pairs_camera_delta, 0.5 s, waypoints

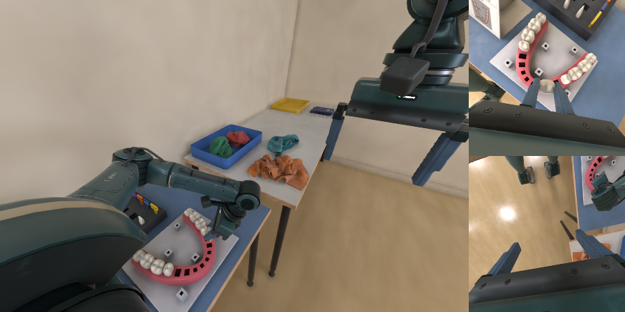R 219 10 276, 0 85 52, -82 -30 49, 110. L -79 242 547, -56 67 49, 12 -52 85, 29. Base. Camera 646, 0 -85 -52

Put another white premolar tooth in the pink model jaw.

R: position x=+0 y=+0 z=+0 | L: position x=-60 y=+45 z=-57 rotation rx=-0.2 ry=-3.5 rz=-2.1 grip=-4 | base forward=+0 left=+0 turn_left=+0.0
